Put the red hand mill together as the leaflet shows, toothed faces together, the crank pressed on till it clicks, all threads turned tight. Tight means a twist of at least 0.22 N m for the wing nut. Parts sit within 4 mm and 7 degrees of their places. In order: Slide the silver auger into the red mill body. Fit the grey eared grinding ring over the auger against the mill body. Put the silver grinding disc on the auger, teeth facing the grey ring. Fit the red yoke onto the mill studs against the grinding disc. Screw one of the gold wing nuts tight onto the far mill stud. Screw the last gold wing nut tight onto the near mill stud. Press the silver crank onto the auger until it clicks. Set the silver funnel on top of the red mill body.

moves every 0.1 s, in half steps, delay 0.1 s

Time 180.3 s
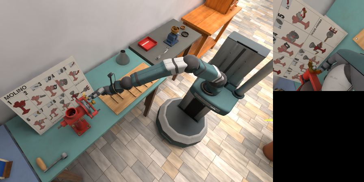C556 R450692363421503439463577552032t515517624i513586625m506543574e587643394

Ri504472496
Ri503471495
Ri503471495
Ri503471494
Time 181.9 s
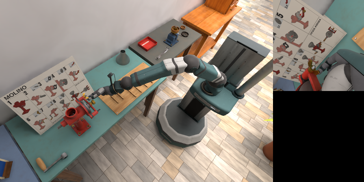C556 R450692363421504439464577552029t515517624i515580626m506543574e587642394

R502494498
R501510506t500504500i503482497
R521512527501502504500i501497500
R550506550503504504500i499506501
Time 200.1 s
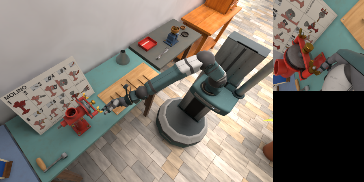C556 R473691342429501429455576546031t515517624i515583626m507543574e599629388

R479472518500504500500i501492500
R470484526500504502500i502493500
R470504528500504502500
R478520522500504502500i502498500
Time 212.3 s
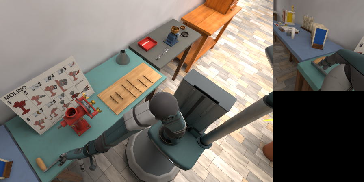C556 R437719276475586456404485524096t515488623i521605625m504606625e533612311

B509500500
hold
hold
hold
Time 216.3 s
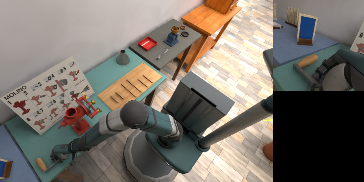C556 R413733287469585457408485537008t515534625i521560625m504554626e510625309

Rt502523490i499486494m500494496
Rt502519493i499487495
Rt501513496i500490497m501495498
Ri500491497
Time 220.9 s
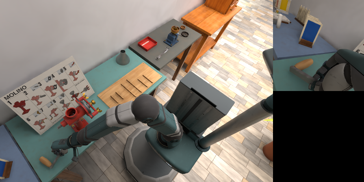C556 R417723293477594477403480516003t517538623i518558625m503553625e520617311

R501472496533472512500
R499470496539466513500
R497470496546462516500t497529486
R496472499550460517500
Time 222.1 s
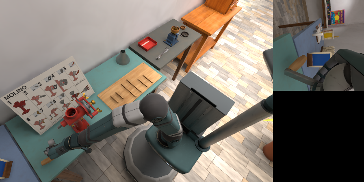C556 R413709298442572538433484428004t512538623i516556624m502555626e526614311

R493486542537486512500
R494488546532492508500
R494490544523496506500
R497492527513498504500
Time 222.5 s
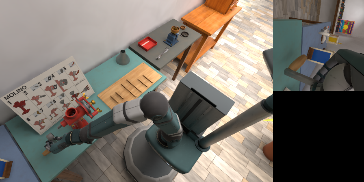C556 R411706308433555550441500420004t512537623i516556624m502555626e526614313

hold
R500498502
hold
hold
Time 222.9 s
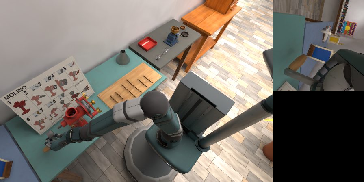C556 R411705309432553551441501419004t512537623i516556624m502555626e526614313

hold
R503500506504500509500
R504502509505498517500
R506504511506498521500
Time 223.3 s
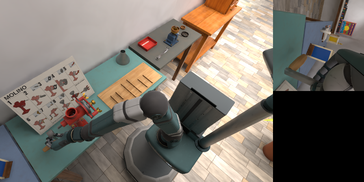C556 R411705310430550551441500419004t512537623i516556624m502555626e526614313

R506502511506500519500
R509500515504500513500
R511500516504502509500
R511500514503502506500
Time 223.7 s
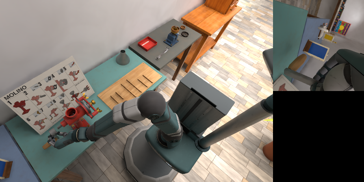C556 R413705313424539553441496419004t512537623i516556624m502555626e524615314

R510500512503502504500
R510500512
R510500512502502502500
R508500511503502504500m503484491
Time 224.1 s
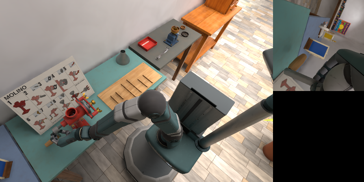C556 R414705316424537554441496420004t512537623i516556624m502555626e525614314

R508500511
R505498507502500502500
hold
hold
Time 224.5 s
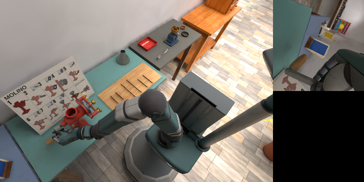C556 R416705317424534555440497420003t512537623i516556624m500555625e525614315

R503500504499502504500t502533484i503478489m505484491
R506500509499502508500t503535482i503476488m505483490
R508498511498502513500t503536481i502477488
R508498509499502514500i499481491
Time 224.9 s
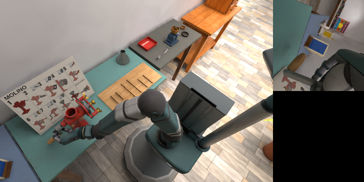C556 R416705318423532556440494420003t512537624i521555624m501555625e525614315

R506498509498502513500
R506498511498502511500t504537480i498483492m504481489
R508498511i496487494m504480488
R510498508499502504500
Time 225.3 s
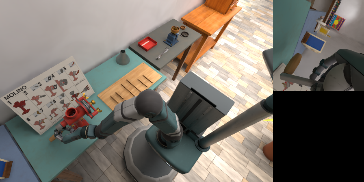C556 R418705320422526556439488421003t511537623i526554624m502557626e522616316

R507496507
R507496505500500502500t506535482i496484492m503477487
Rt507534482i496482491m503477486
hold
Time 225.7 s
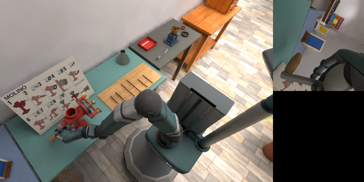C556 R418705321422525557439487422003t512539623i525555625m503558626e522616316

hold
R504496501501500492500
R504496499499500482500t506534482i493483492m501476486
R505498495498500478500
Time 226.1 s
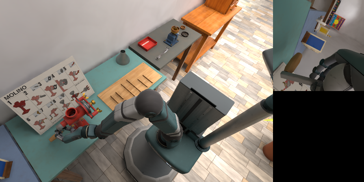C556 R418705320423530556439491422003t513538623i525556625m504558626e524615316

R505498493498500478500i495481491
R502496489492500479500t507534481i500478489
R498494488487502482500
R498496488490502488500
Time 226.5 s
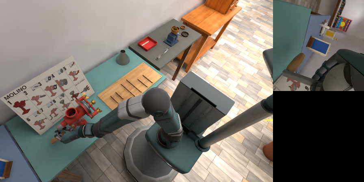C556 R418705319429544555437496422004t514536624i522555624m504555625e529612315

R497498492493502493500t506537480i498482491m502480488
hold
R499500494500500498500
R499500496
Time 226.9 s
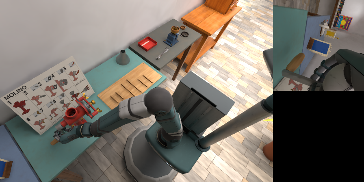C556 R418705318431548554437495423004t514536624i523554624m504554625e530612315

hold
R500502498t504530486i497487494m501485491
Rt501511497i499496499m501495498
R502502500t500499500i501501500m499501500
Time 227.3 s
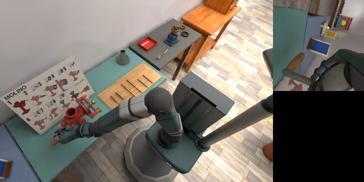C556 R418705318431548554437495423004t515536624i522554624m507554625e530612315

Rt499497500i501503500m497503500
Rt500495500i501504500m499505500
R502502500t501490500i500512500m499513499
Rt501492500i499512501m499511500
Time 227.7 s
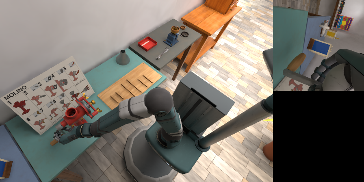C556 R418705318431548554437496423012t514531624i523558625m505559625e530612315

Rt501496500i498507501m499507500
R504500497
R524498477500496500500
R549492457498492500500m501500500
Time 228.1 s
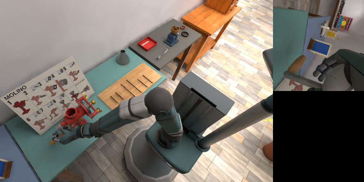C556 R420705316430548553438496422027t515526624i521567626m503568625e531611315

R570468459487496496500
R575438478472506491500t500495500i500506500m500505500
R563406513459522485500t500483500i500518500m500517500
R548388542450534483500t500480500i500520500m500520500
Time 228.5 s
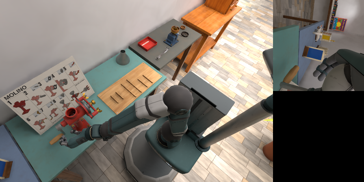C556 R433697311433557547436488424031t515524624i521570626m504570625e545607315

R540386564444542484500
R540392576443548488500
R540416588444554492500
R539442601445558498500
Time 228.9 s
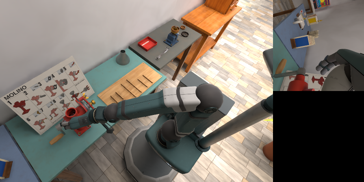C556 R443675323453580537415470456067t515506624i521588626m504588625e570605316

R537468613446560506500
R538490621449562511500
R538510629452562517500
R537526634455562522500
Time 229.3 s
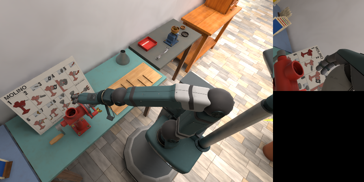C556 R451670345461590522409459509068t515505624i521588626m504588625e579606313

R537540636458560528500
R539548635463558529500
R539552635465556531500
R539554635468554534500
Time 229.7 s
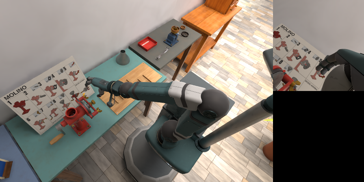C556 R458678370451586513432453557068t515505624i521588626m504588625e574605312

R538556633470552536500
R540556631470548538500
R540558631473546540500
R540558631475544541500
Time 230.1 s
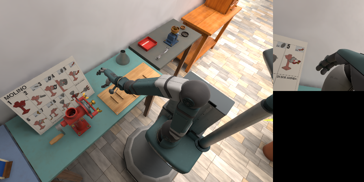C556 R464689396435574514470457585068t515505624i521588626m504588625e560605320

R540558631477542543500
R542558629478540545500
R542560629480536546500
R541558625482534546500
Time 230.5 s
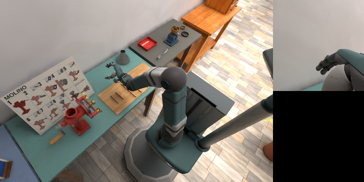C556 R470700422420555524508470595068t515505624i521588626m504588625e546610339

R538556617484530544500
R536552609485526541500
R532546596488522537500
R527540582490518532500
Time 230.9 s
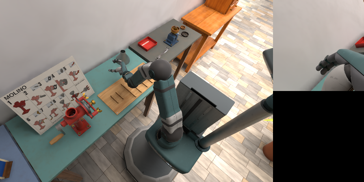C556 R476710445412532535533488594068t515505624i521588626m504588625e538621360

R522532567492514526500
R520524551495510519500
R514514530498506513500
hold
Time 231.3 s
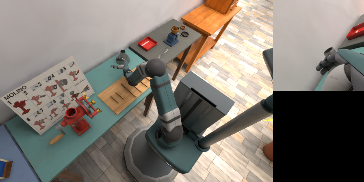C556 R480715458411518541542499591068t515505624i521588626m504588625e535631371

R505500503
hold
hold
R500500500
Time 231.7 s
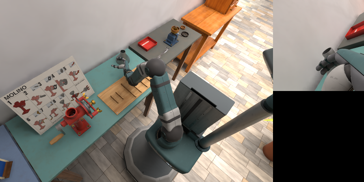C556 R480715459411517542542500591068t515505624i521588626m504588625e535632372

B497500495
B488500482
R502500502 B478501467
R505500503 B474501460
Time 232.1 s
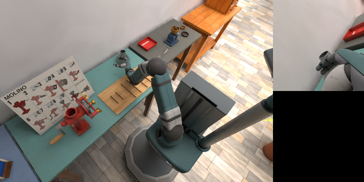C556 R487715464412518545545499589068t515505624i521588626m504588625e538632374

B479501468
B490500486
R495500497
hold
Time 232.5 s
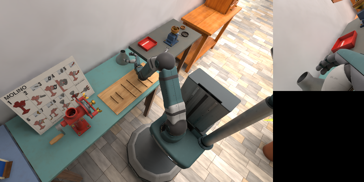C556 R503715475416517551552500586068t515505624i521588626m504588625e548632383

hold
hold
hold
R497506524500502500500
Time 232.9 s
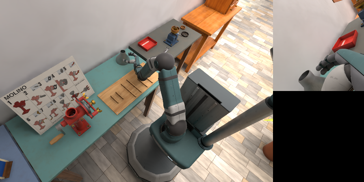C556 R502715475416518551551500586068t515505624i521588626m504588625e548632383

R493512548
R483516555
R474514547500498500500
R470510534
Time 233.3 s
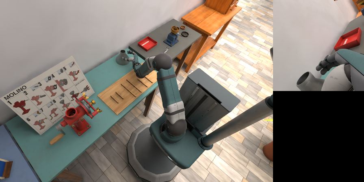C556 R499718483416517551552500586068t515505624i521588626m504588625e547637387

R475506522500498500500t500507500i500496500m500495500
R486504510
R493502504i500496500m500495500
Rt500505500i500496500m500495500
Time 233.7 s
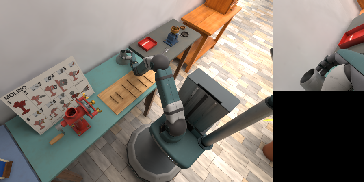C556 R495719488415517550550500586058t515511624i521584626m504584625e544641389

Rt500504500i500496500m500495500
Rt500504500i500495500m500495500
Rt500504500i500495500m500495500
Ri500495500m499500500
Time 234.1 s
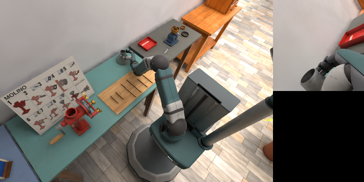C556 R494719488415517550550500586050t515515624i521580626m504580626e544641389

Rt500504500i500495500m500501500
R500500500t500499500i500494500
Ri500494500
Ri500494500
